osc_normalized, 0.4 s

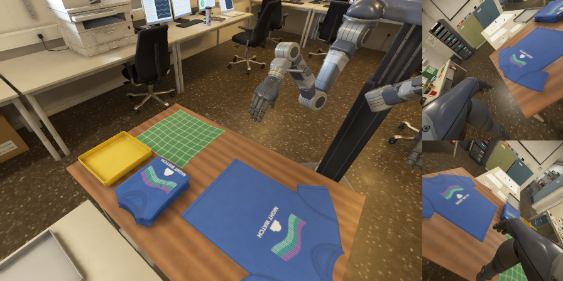R 503 -342 1030, 0 0 -100, 100 0 0, 96, tips 15 -12 123, 21 106 124, 4 106 125, -13 107 122, -28 104 102. L 452 126 1066, 0 0 -100, -100 0 0, 96, tips 15 12 123, 21 -106 124, 4 -106 125, -13 -107 122, -28 -104 102. Base. Camera 1184 -82 1514, -58 -46 -68, -63 78 1

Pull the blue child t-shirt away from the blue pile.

[0.011, -0.017, -0.011, 0.000, 0.000, 0.000, -1.00, 0.000, 0.000, 0.000, 0.000, 0.000, 0.000, 0.000, 0.000, 0.000, 0.000, 0.000, 0.000, 0.000, 0.000, 0.000, 0.012, -0.018, -0.003, 0.000, 0.000, 0.000, -1.00, 0.000, 0.000, 0.000, 0.000, 0.000, 0.000, 0.000, 0.000, 0.000, 0.000, 0.000, 0.000, 0.000, 0.000, 0.000, 0.474, -0.409, 0.003]
